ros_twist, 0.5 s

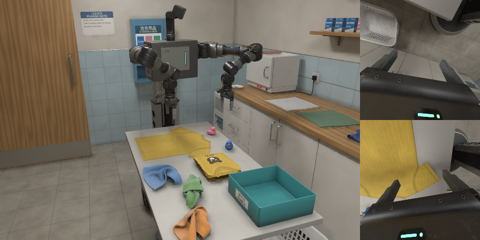R 340 -131 932, 0 0 -100, -100 1 0, 110. L 332 309 923, 0 0 -100, -100 0 0, 110. Base. Camera 2001 -780 1533, -86 37 -34, 40 92 -2

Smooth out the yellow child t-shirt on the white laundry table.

right_twist: {linear: {x: 0.000, y: 0.001, z: -0.001}, angular: {x: 0.00, y: 0.00, z: 0.00}}
right_gripper: {position: 0.110}
left_twist: {linear: {x: -0.001, y: 0.001, z: -0.001}, angular: {x: 0.00, y: 0.00, z: 0.00}}
left_gripper: {position: 0.110}
cmd_vel: {linear: {x: 0.030, y: -0.003}, angular: {z: -0.433}}
